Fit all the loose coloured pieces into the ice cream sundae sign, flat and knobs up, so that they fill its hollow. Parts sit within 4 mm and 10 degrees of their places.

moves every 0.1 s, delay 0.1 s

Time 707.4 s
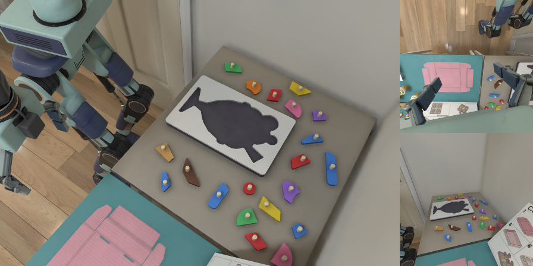C559 R419655328500600499531501595138e391547404

hold
B503498500
B511491500
B520483500
B529476500
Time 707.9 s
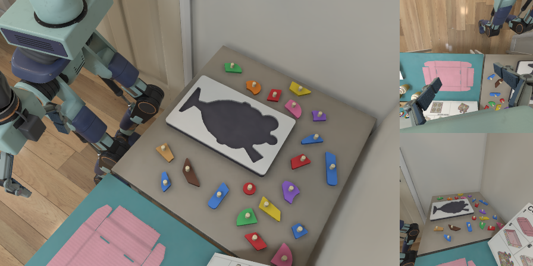C559 R423654322500600499531501595138e393547399

B534472500
B535470500
B533472500
B528476500
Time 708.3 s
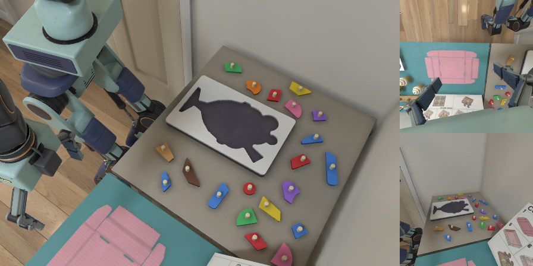C559 R432655307500600499531501595138e404547382

B520484500
B509493500
hold
hold
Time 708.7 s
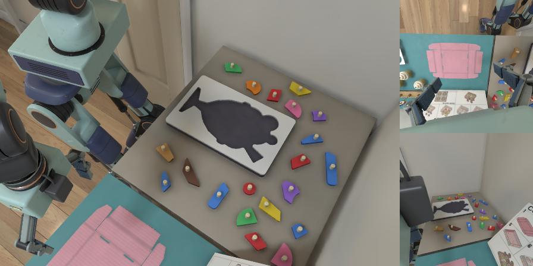C559 R436655301500600499531501595138e407547376

hold
hold
hold
R505501503500500500492
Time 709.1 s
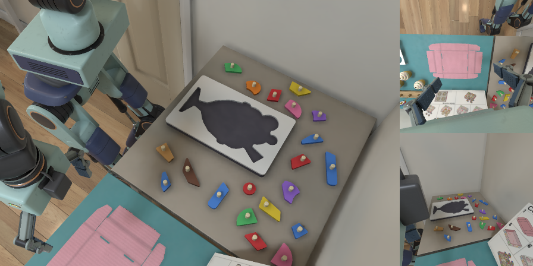C559 R435655301500600499531501595138e407547377

R511503506500500500485
R522505511
R531508516500500499489
R541510522
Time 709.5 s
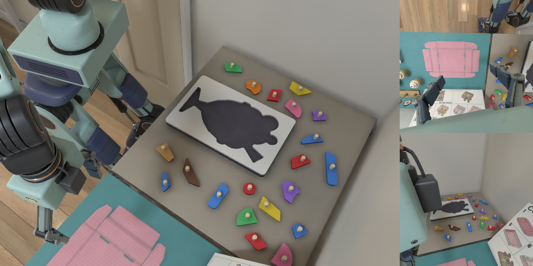C559 R444657306501600499531501595118e411546377

R549512526500499499490
R552514527499499499500
R552516527499500499490
R553517527500500499500
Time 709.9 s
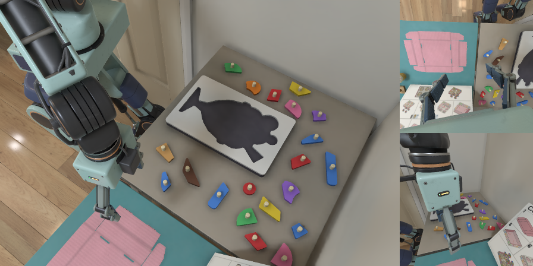C559 R469664319502600498531501595100e420546377

R553518527500499498490
R553520528e523509491
R552520528500499498490
R552520527
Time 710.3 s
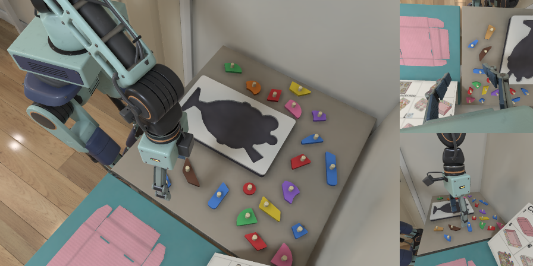C559 R493672331504600498529501596084e431550374

R552520527500500499491
R553521527499500499500
R552521527499499498491
R552521527
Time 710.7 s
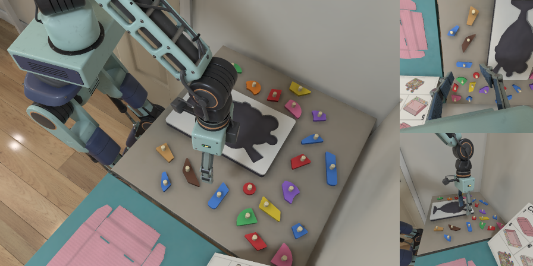C559 R516682343505600498529501596069e447557372

R551520526500500498491
R552520527
R552520527499499498491
R553520528499499498500e537526506
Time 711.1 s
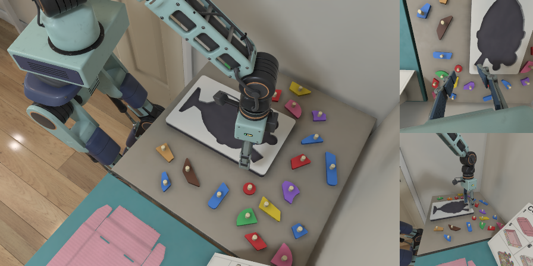C559 R536690353506600498528500596057e464567373

R554519528499500498490
R554517528499500498500
R553516527499499498491
R553515527500499498500
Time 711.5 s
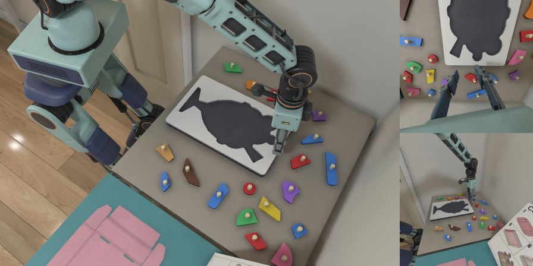C559 R559697365508600497528501596041e481580378

R553515527500499498491
R547514524
R542512521499500498496
R531511515499500498500
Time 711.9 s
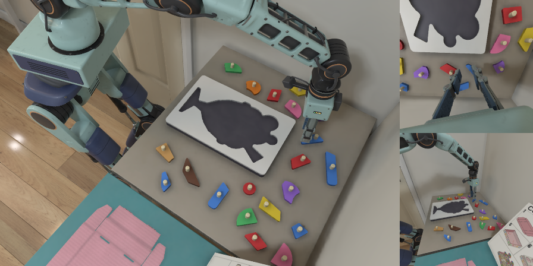C559 R580704375508600497528500596030e494598387

R520509510
R510508504500500498500
R505506502
R501506500
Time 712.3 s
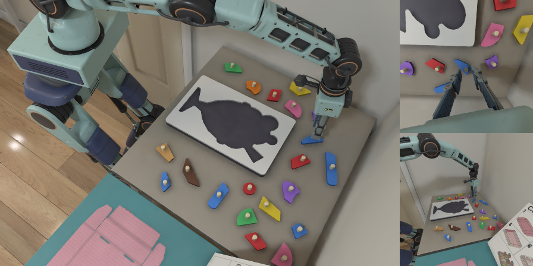C559 R586707378510599497528500596030e498605391

R500504500
R499503499
R500502499
hold
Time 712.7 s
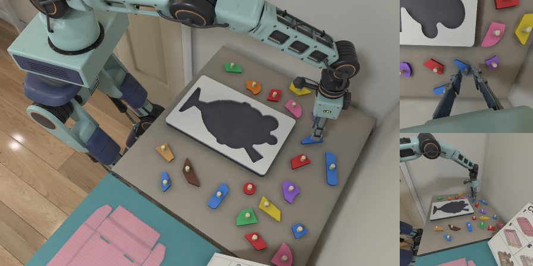C559 R586709378510599497528500596030e498605391

hold
hold
R502504498
R504508497
R503512497
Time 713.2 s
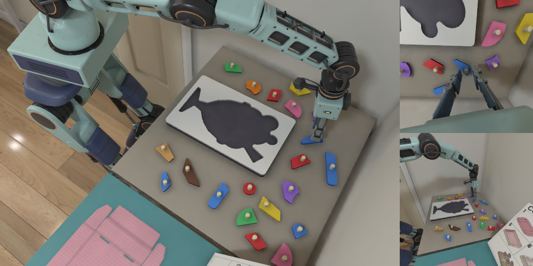C559 R586710377511599497527500596030e498608391

R502513498500500500494
R501510499
R500506500
hold
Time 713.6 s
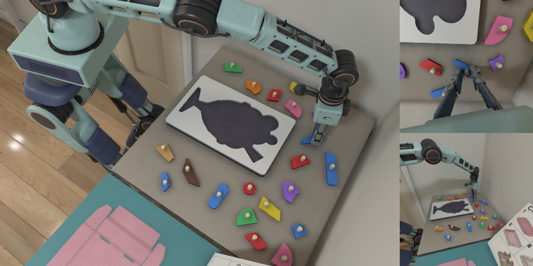C559 R587714376510599497528500596024e499611391

hold
R500504501500499500476
hold
R500504501
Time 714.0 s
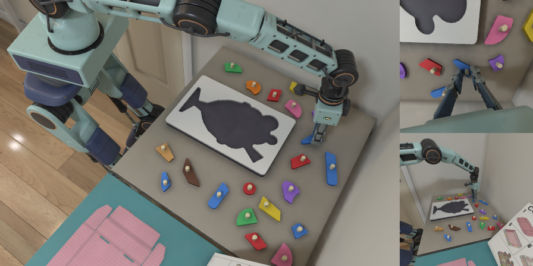C559 R587714377511599497527500596011e499611391

hold
hold
hold
hold
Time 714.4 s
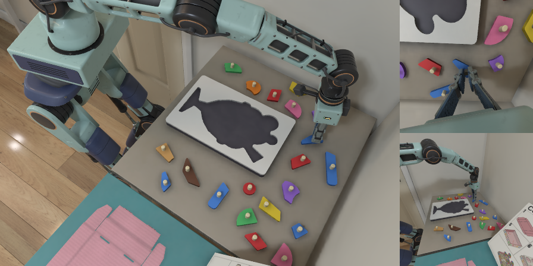C559 R587714377511599497527500596010e499611391

hold
R500496500
R499488500
R498475500500502500500
R496469502500504500500
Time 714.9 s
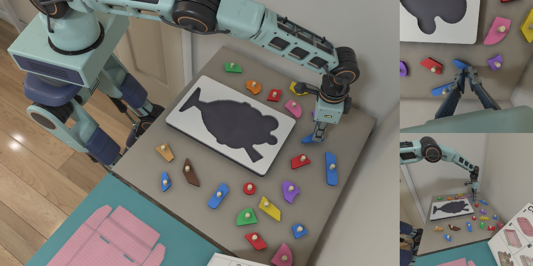C559 R587709377511599497528500596010e498607391

R488474504500509500500
R477483508500515501500e487463497
R465492513500524501500
R456497517500531501500
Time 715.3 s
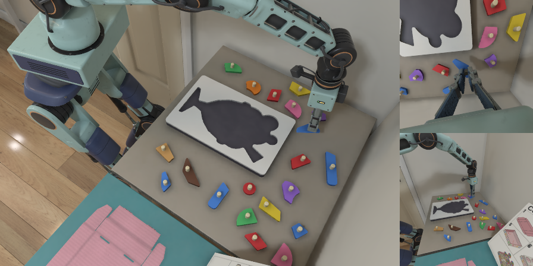C559 R577701380510599494549500587010e493590391

R449499519500535501500
R444499520500538501500
R442500521500540501500
R443500521501540501500
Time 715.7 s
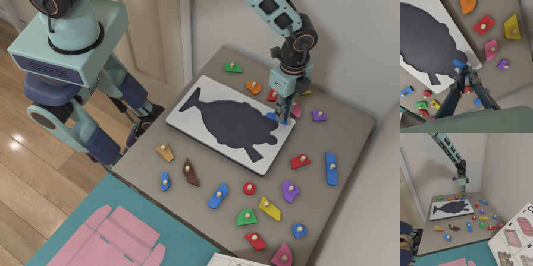C559 R554700389506599490588499548010e486571401

R443500522501540501500
R444500521500539502500
R443500522500540502500e485479526
R445500522500539501500e485481523
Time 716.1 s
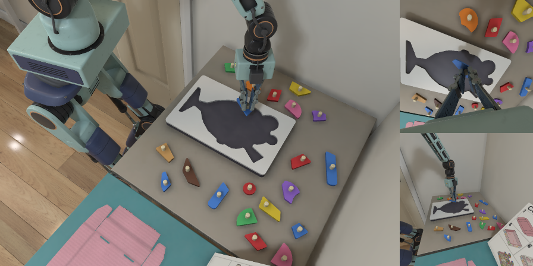C559 R530700399500599489600499490010e479559413

R444500521500539501500e485483523
R445500521500538501500e485485521
R449501520500536501500
R456502518500531501500
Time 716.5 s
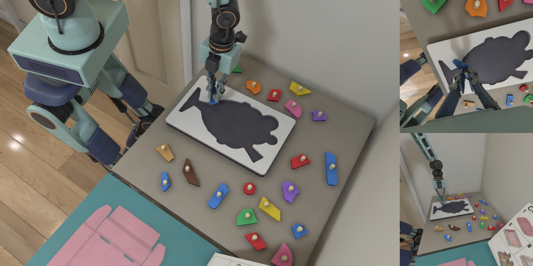C559 R506701408495599491578499438010e472552423

R467506513501523501500
R478508509500516501500
R488510504500508501500
R495511502500503500500
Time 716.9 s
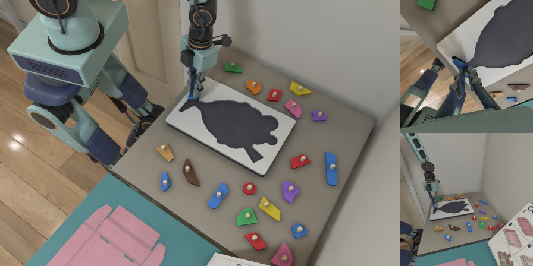C559 R495704413492599494560500420010e472552426

R499509500
R500507500
R500505500
hold
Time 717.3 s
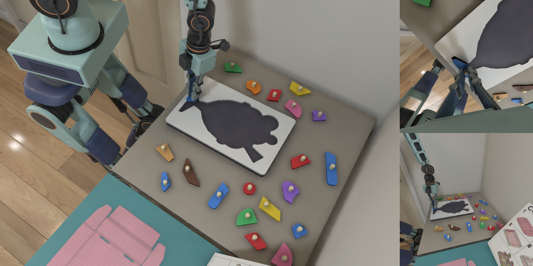C559 R495707413492599494560500420010e475554426

hold
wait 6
R501501501
R501501502
R501501502
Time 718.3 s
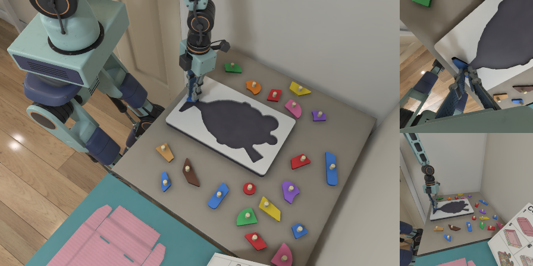C559 R496707413492599494560500420010e475554426

R501501501
R500503501
R500505501
R500505501
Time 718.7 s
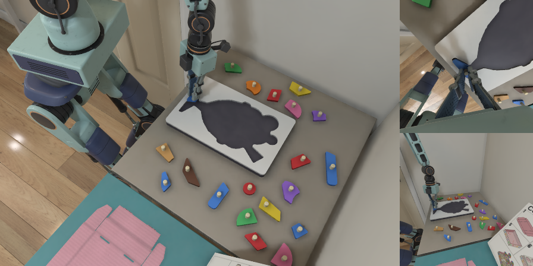C559 R496709414492599494560500420010e476555426

R501504501
R501503502500501500500
R501503502
hold
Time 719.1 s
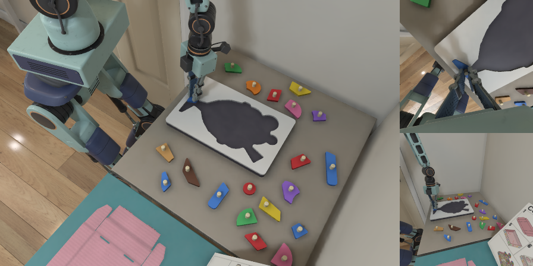C559 R496710414492599494559500419010e477556427

hold
R500501500500500500510
R500501500500500500509
hold
hold
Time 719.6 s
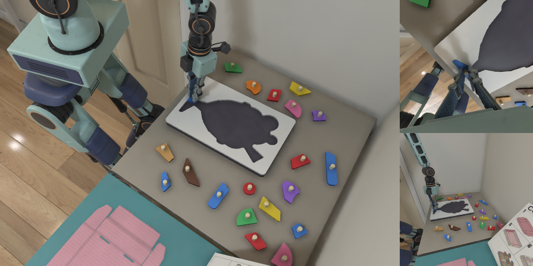C559 R496710414492599494559500419019e477556427

R500500500
R500495500
R500489499500500500510
R498487494500502500500
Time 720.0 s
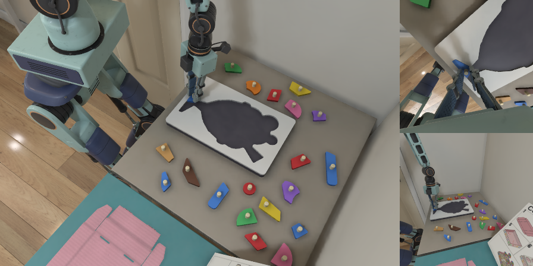C559 R496709414492599494559500419019e475555427

R496489486500506500500
R493494474501511500500
R490498462501516499500
R486500451500520499500
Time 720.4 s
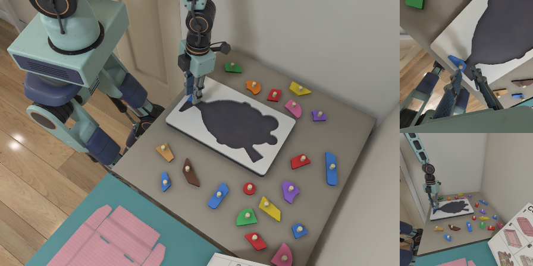C559 R494705406492600495549500413029e472552419

R485500445500523499500
R484500441500525499500e491502457
R484500441500525499500
R484500441500524499500
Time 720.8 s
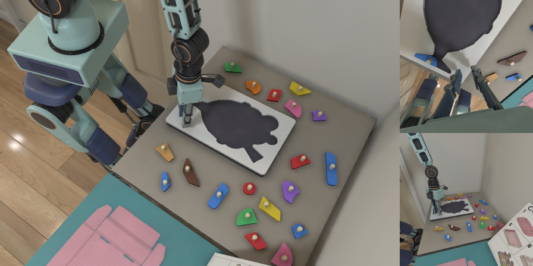C559 R487705382492600499516500401029e468553402

R484500440499525499500
R485500440499525499500
R486500445499523499500
R488501452499519499500
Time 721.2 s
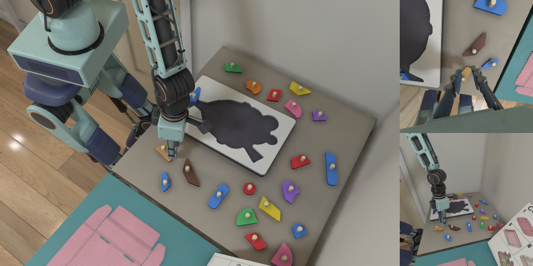C559 R480705356494600501478500402029e465556387

R490504463499515499500e494509479
R494506476499510500500e497508484
R496508487499505500500e501508490
R499508495499502500500e503506494
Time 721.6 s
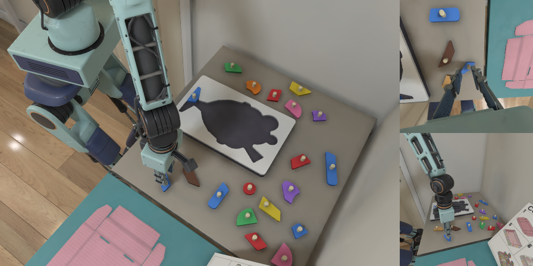C559 R476707341495600502459500409029e463560380

R500508499
R501505500
R500503500
hold
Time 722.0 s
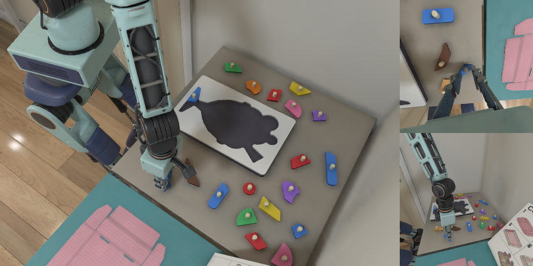C559 R476710341495600502458500409029e464562379

hold
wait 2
R499504500
R499507501
R499510501
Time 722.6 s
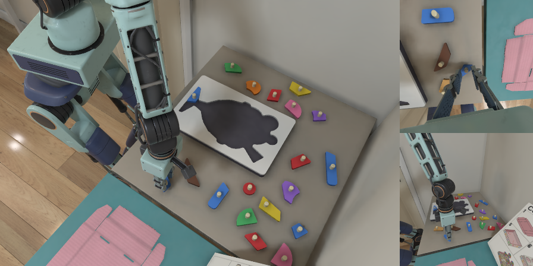C559 R475711341495600502459500409029e465563378

R500510500499500499494
R500509499
R500505500
hold
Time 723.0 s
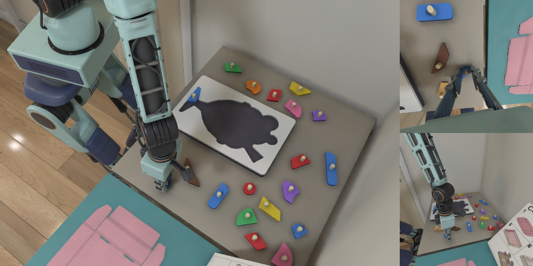C559 R475714341496600501458499409023e465565376

hold
hold
R500503501501500500490
R500503501501500500490
R500503501500500500490
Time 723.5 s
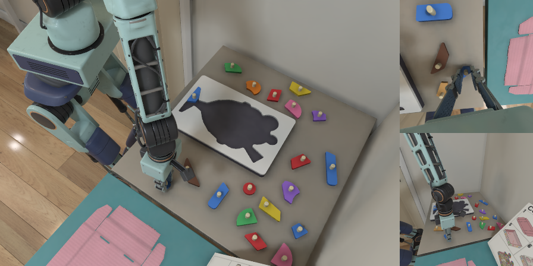C559 R475714341496600501458499409022e465565376

R501503501500500500482
R500502500
hold
hold
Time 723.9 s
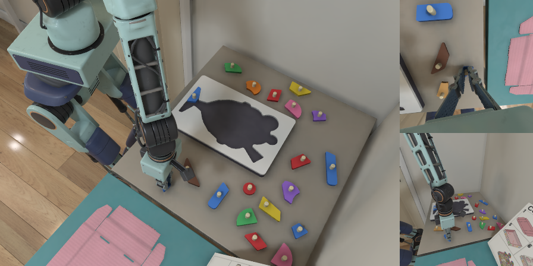C559 R475714341496600501458499409011e465565376

hold
hold
hold
R500494500
R500486500
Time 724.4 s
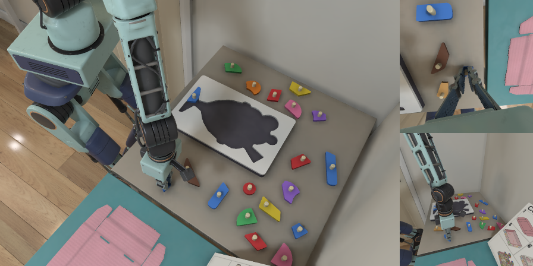C559 R475714341496600501458499409010e465564376

R501475501500498500500
R501470504500496500500
R502474511500490501500
R505484520501482501500
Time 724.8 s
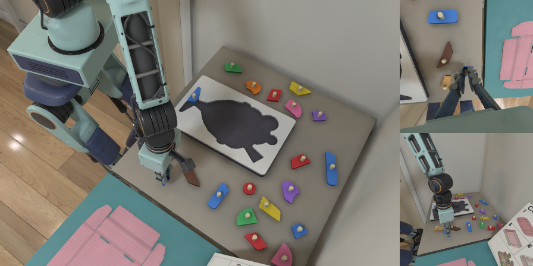C559 R476703343496600500465499406010e461556384

R508493530501473500500
R508498538500465500500
R509500542500461500500
R510500545501459500500
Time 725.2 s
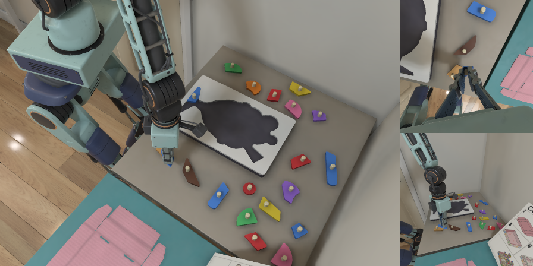C559 R480701359496600498514499401010e460551391

R510500545501459500500e498492516
R511500545500458500500e499493517
R511500545501458500500
R510500546501458500500
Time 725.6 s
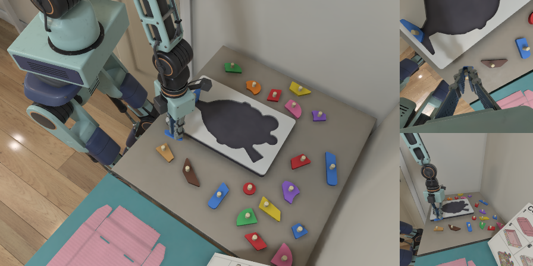C559 R485701378497600496570499429010e460549400

R510500546501458500500
R511500545501459500500
R510501541501462500500
R508502537501465500500
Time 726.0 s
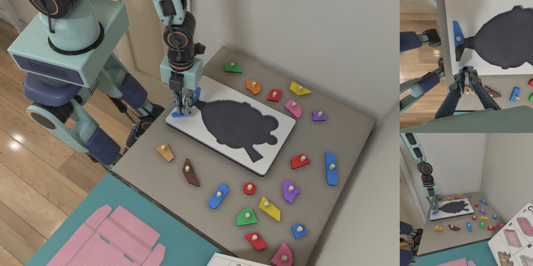C559 R489701398500600495598499482010e463547409

R507505530501473500500
R505508521501481500500
R503510511501490500500
R501510504500496499500
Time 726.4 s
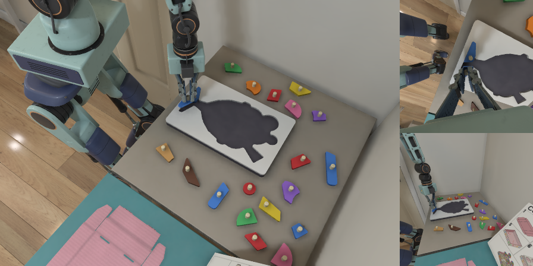C559 R492704408501600496599499513010e467549413

R500510500
R500508500500500500500
R500505500
R500503500
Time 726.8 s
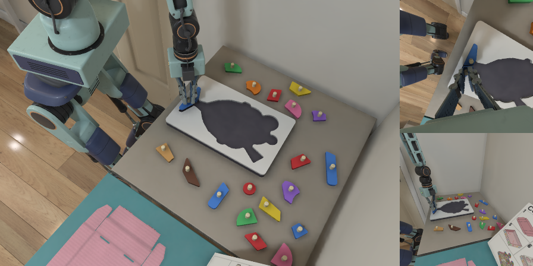C559 R492707408501600496599499514010e470552414

hold
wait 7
R499501499
R499503499
R500505500
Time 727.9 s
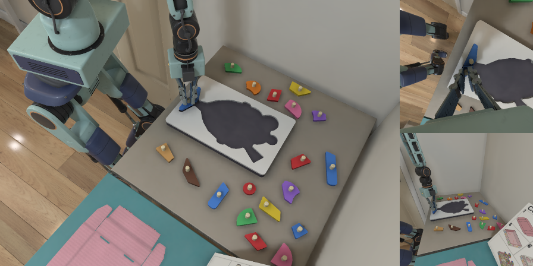C559 R491708408501600496599499514010e471552414

R500505500
R500504500
R499503499
R499503499
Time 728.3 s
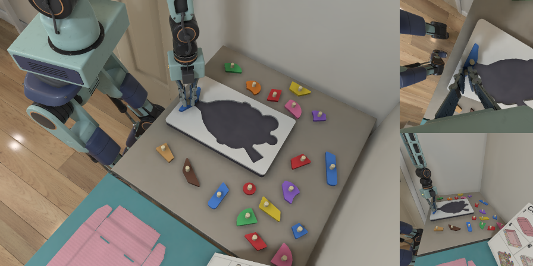C559 R491710408501600496599499514010e473554414

hold
hold
R500500500500500500510
R500500500500500500508
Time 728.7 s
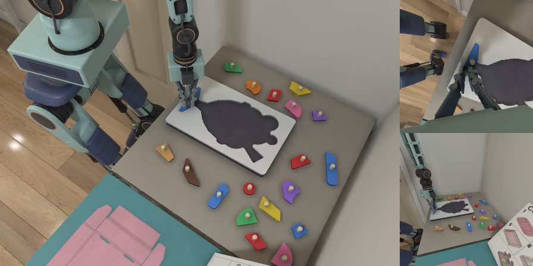C559 R491710407502600496599499514011e474554414

hold
R501501500
R501500500
R500495500
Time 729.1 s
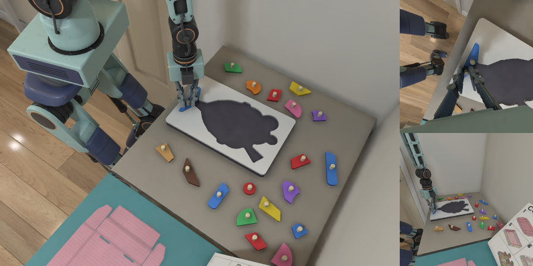C559 R491710407502600496599499514018e473554414

R501489499500500500511
R503485495
R507486490499500500500
R514492481499499500500
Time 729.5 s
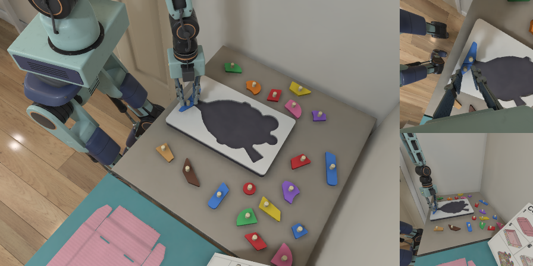C559 R493705405502600495599499514030e468550412

R522498472499498500500e500505477
R528501463498498500500e503509472
R532500457498498500500e505511472
R535500453498497499500e505513473
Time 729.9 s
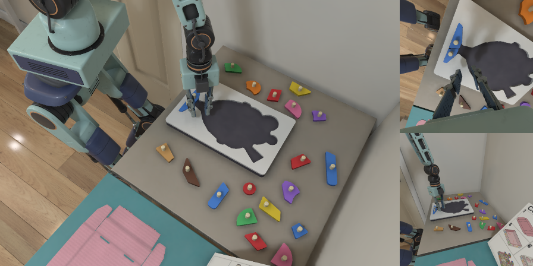C559 R504704390502600493598500517030e469553401

R535500452498497499500e506515474
R535500453497497499500e506517476
R535500453497497499500
R536500452497496499500
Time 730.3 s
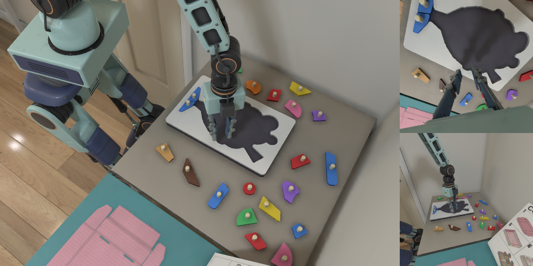C559 R519704369503599490598500522030e471561389

R536500452497497499500
R536500452497497499500
R535500454497497498500
R536500453497497498500
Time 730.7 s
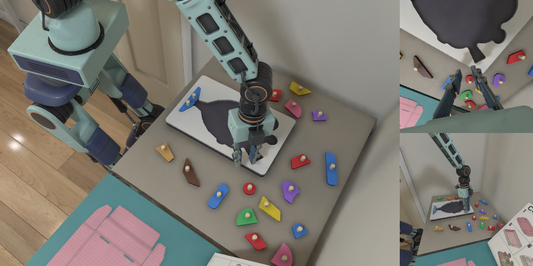C559 R534704348504599487596500526030e475571380

R536500452497497499500
R536501451497497499500
R536501453497497498500e510539482
R536500455497497498500e510544484
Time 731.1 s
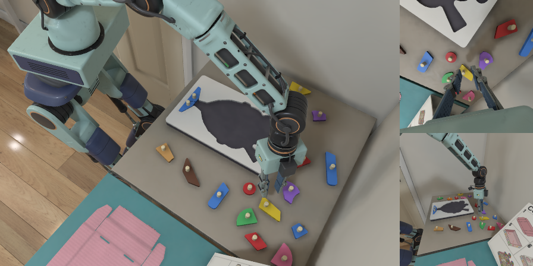C559 R549704327505599484595500530030e480588372

R534500456497497498500
R529503465497497498500
R523505473
R515507483498499499500
